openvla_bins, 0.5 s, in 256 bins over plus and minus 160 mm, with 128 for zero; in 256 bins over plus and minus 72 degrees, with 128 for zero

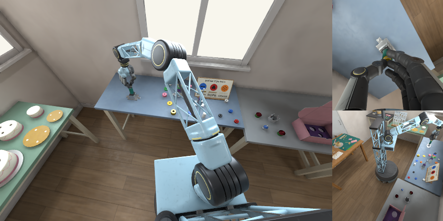R -306 -221 1049, -4 61 79, -77 48 -41, 0, tips 0 -12 176, 30 5 177, 0 7 177, -30 3 177. Base. Camera 1686, 0 -59 -81

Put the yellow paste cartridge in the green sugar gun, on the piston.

139 117 105 128 128 128 30 128 113 130 128 141 129 128 142 129 128 142 129 128 128 128
